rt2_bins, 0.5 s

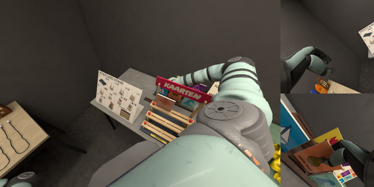R 355 -558 162, -15 -26 -95, 47 -87 17, 3, tips 13 32 104, 20 48 106, 6 48 105. L 404 423 441, 49 -14 -86, -83 23 -50, 20, tips 12 -23 105, 20 -56 106, 5 -56 106. Base. Head -30 50. Camera 63 -40 739, 55 -32 -77, -50 -87 0

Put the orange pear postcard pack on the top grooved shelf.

0 121 135 210 151 133 130 255 127 128 129 128 128 128 128 128 128 128 128 128 128 128 128 192 128 128 128 128 128 128 128 128 128 128 128 128 128 128
